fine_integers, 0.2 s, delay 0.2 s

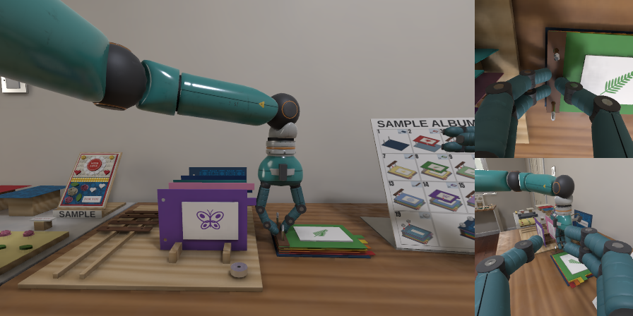R 631 -15 214, -21 98 0, 98 21 0, 26, tips 0 -22 146, 12 21 146, -12 21 147. L 607 256 35, 0 0 -100, 54 -84 0, 3, tips 0 10 144, 12 -11 146, -12 -11 146. Base. Head 36 4. Camera 172 53 213, 81 58 -8, 58 -81 0
63114,-1550,21358,-10488,-12994,-10525,2594,0,-2222,14573,1152,2096,14650,-1151,2067,14688,60726,25605,3517,-30127,-8898,74,327,0,960,14437,1151,-1094,14557,-1152,-1060,14606,0,0,0,6198,770

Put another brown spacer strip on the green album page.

63113,-1547,21360,-10504,-12987,-10499,2617,0,-2164,14563,1152,2125,14643,-1151,2061,14680,60722,25601,3498,-30126,-8897,57,1328,0,1567,14536,1152,-1481,14664,-1152,-1458,14706,5,-15,1,6195,773
